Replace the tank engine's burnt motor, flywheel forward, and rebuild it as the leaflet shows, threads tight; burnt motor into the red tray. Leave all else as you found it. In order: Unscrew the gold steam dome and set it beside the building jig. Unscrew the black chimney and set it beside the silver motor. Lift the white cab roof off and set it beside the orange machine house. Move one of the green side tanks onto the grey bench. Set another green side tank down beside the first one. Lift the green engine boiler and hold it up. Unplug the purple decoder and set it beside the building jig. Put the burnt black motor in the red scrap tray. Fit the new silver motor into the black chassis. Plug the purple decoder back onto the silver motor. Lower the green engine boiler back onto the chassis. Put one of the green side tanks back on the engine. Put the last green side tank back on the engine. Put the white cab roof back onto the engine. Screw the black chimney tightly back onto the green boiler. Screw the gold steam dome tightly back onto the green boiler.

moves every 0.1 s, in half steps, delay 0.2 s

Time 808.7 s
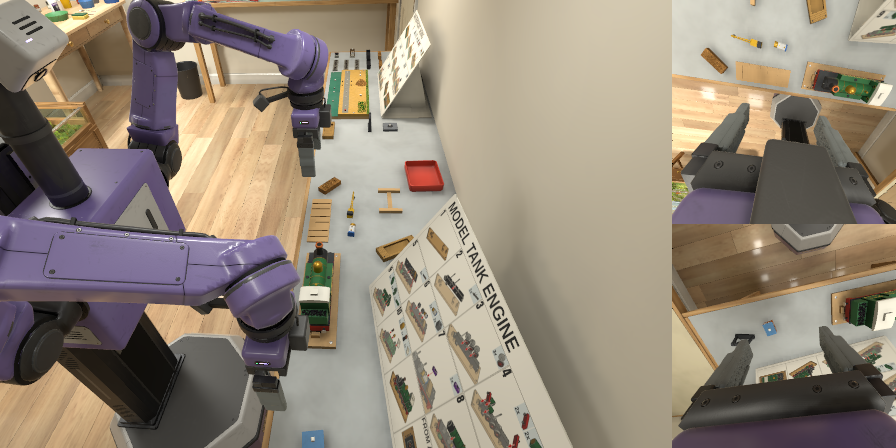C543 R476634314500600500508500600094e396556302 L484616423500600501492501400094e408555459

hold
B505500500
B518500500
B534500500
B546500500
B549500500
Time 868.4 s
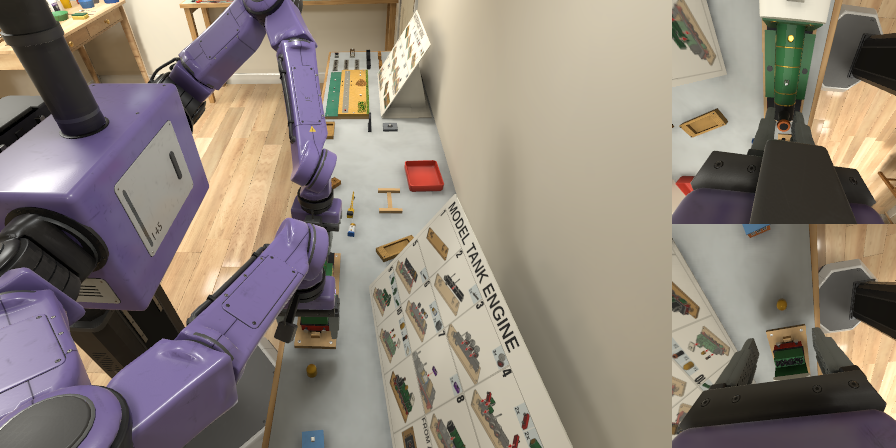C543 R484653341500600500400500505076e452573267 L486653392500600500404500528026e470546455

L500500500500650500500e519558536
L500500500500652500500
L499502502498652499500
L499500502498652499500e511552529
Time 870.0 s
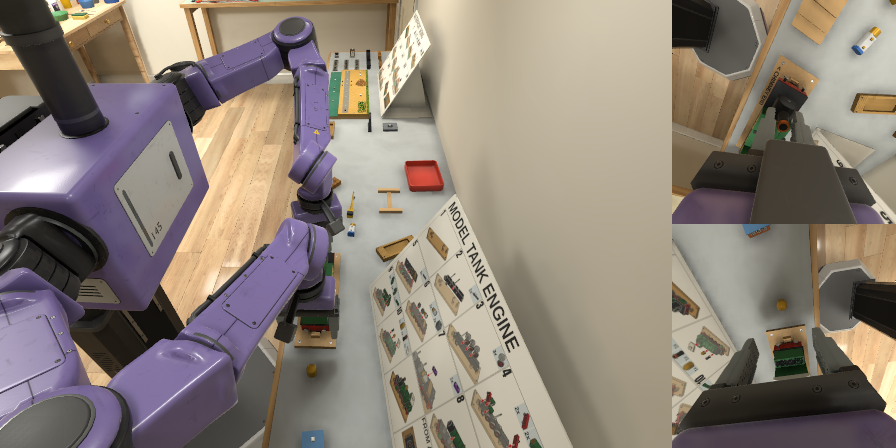C543 R484653341500600500400500505076e452573268 L486653392500600500596500527026e476571470

L500500500500364500500e494460483
L500500500500352500500
L500500500500348500500e491456479
L500500500500348500500
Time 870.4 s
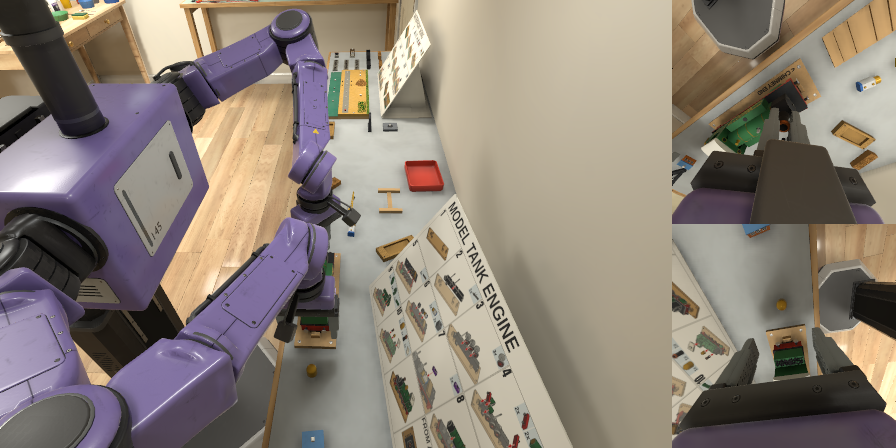C543 R483653341500600499400500505076e452573268 L486653392500600500567500574016e476566468

L502500501500348500500e489452471
L502500501502348501500
L502500501502348501500e484448463
L502500501502348501500
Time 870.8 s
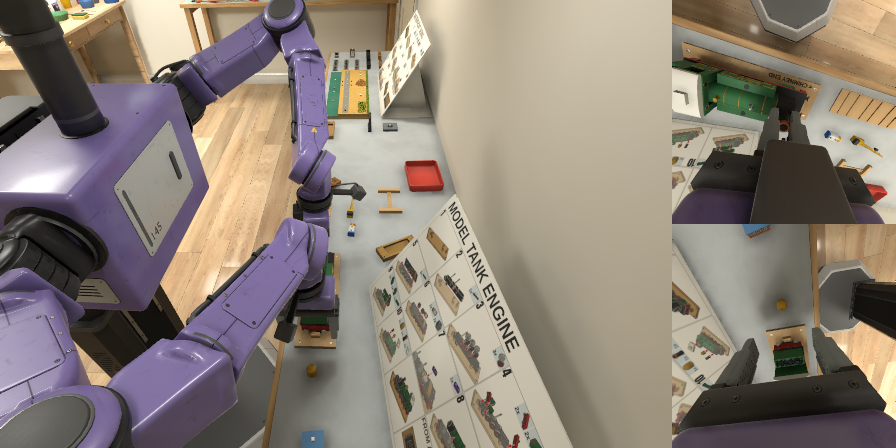C543 R484653341500600499400500505076e452573268 L486653391500600500484500599016e474558465

L502500501502348501500e477446455
L501500503502348501500
L501500503502348501500e472446445
L501500503502348501500
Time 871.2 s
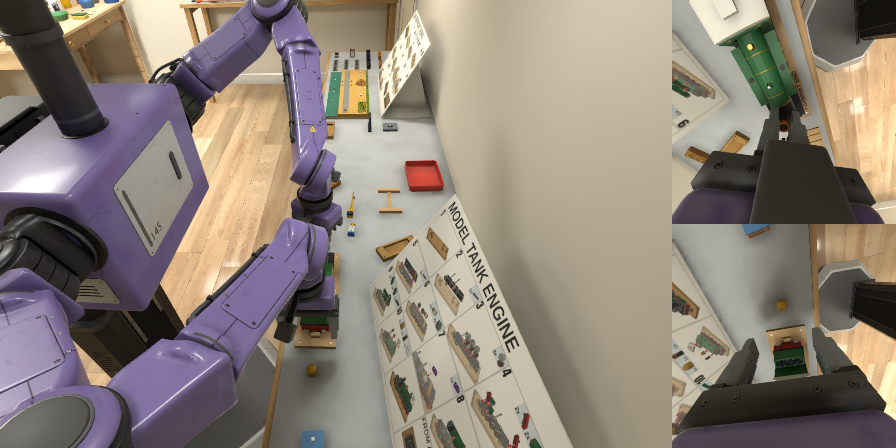C543 R483653341500600499400500505076e452573268 L486653391500600500413500549016e471549458

L501500503502348501500e465448436
L499498502502348501500
L499498502503348499500e459456431
L500498500503348499500
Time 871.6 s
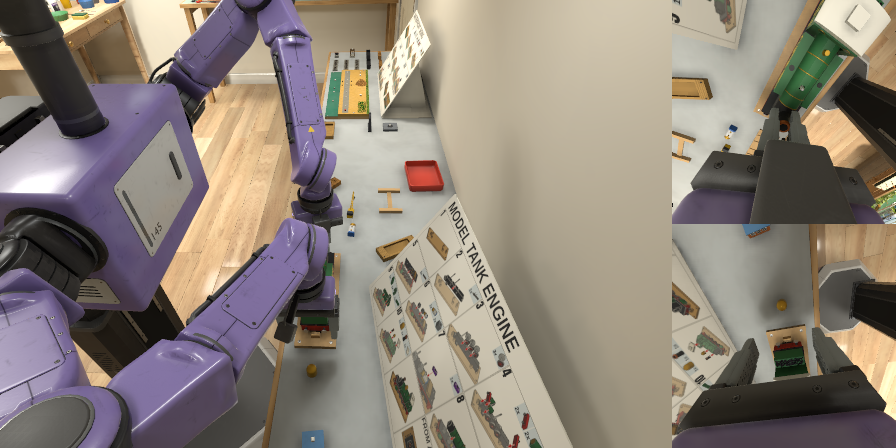C543 R484653341500600499400500505076e452573268 L486653391500600500407500463016e466539448

L500498500501348498500
L500498500500348500500
L500498500500348500500
L500496500500348500500e458482437
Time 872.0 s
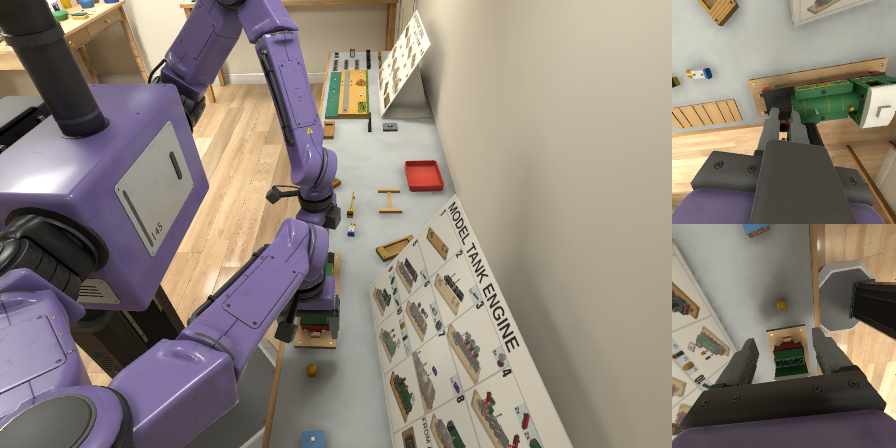C543 R484653341500600499400500505076e452573268 L486653392500600500472500404016e459533436

L500494500500356500500
L500494500500398500500
hold
hold
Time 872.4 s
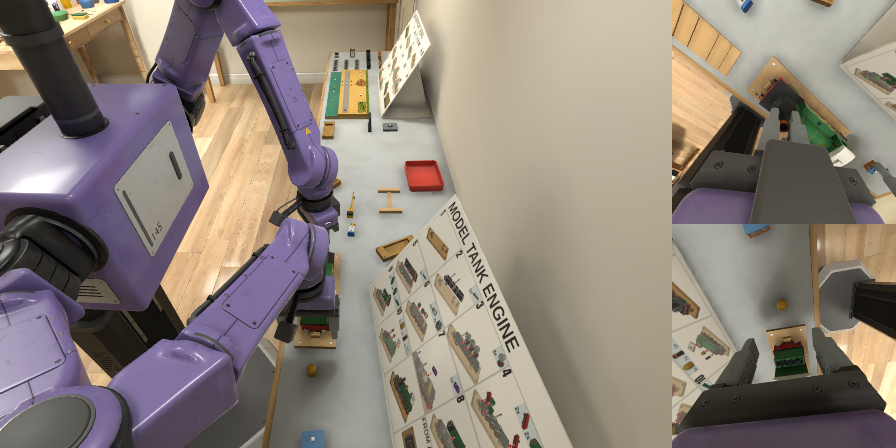C543 R484653341500600499400500505076e452573268 L486653392500600500557500418016e451529425

L502500501500496500500
hold
L500500500
hold
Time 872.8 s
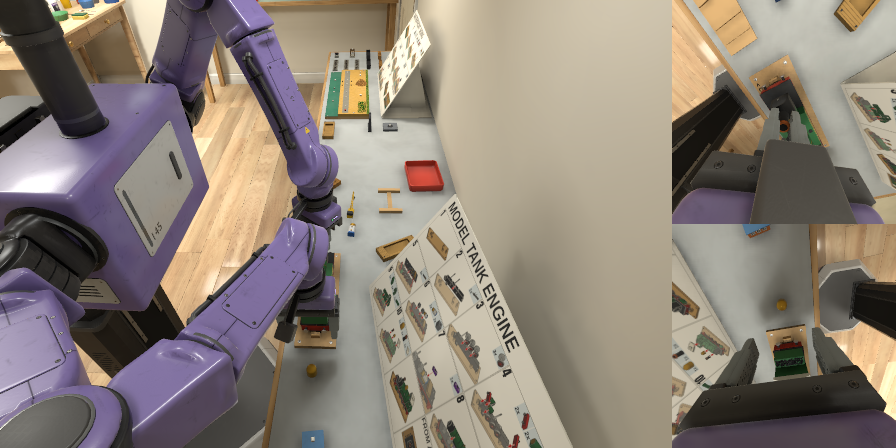C543 R484653341500600499400500505076e452573268 L486652392500600500574500433016e449529422

R500494509 L502488501
R501482526 L504466505
R503462552e528478536 L519452523
R505442581e540466560 L543454550
R504450594 L568472575
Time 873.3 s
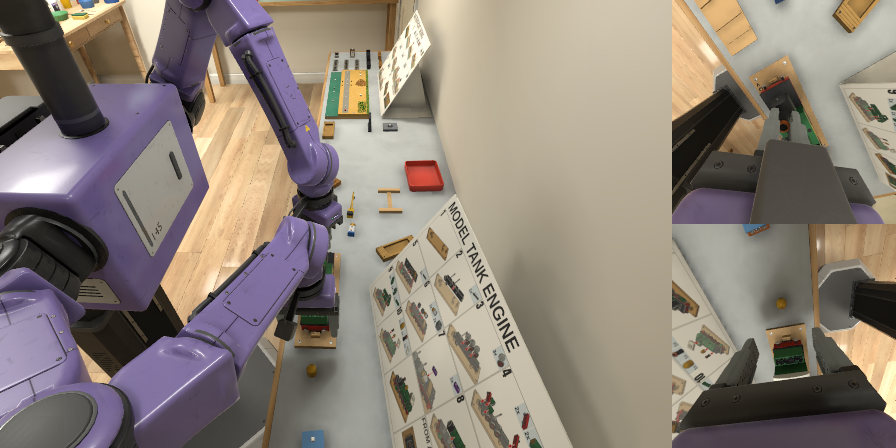C543 R484652342500600500400500505076e453572269 L487651392500600500575500433016e448528423

R506482591 L584492591
R503524568 L590508597
R502556538 L591514598e550528558
R499566513 L590516597e550534558
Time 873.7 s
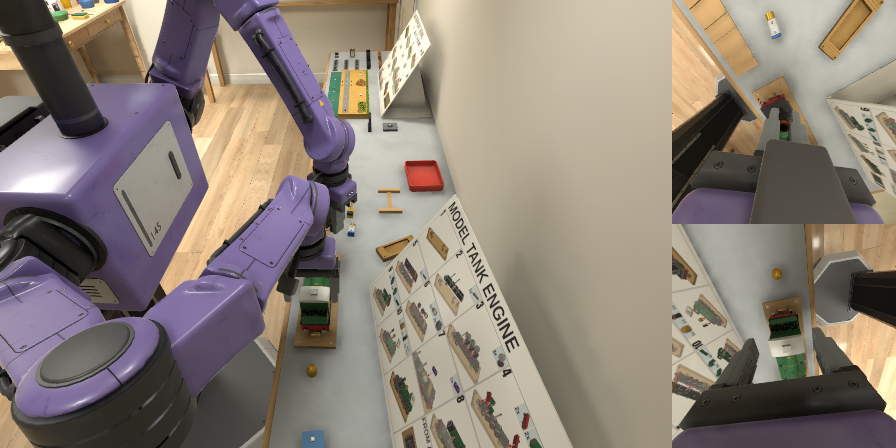C543 R484644356500600499400500505076e460567280 L496645402500600500574500433016e450527432

R500560500 L590518597
R498542499 L586526595
L582538590
R500508500 L565558572
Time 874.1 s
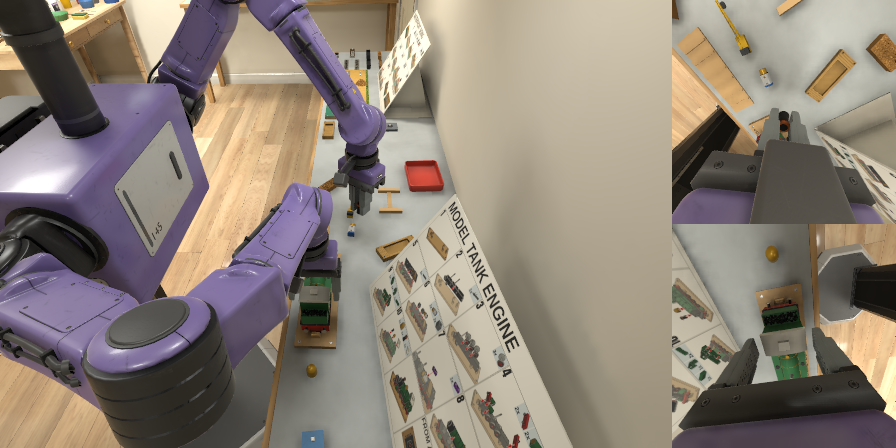C543 R485654361500600499400500505076e464571285 L512647418499600500575500433016e458532442

L541582544
L520596521
L508600507
L502588501
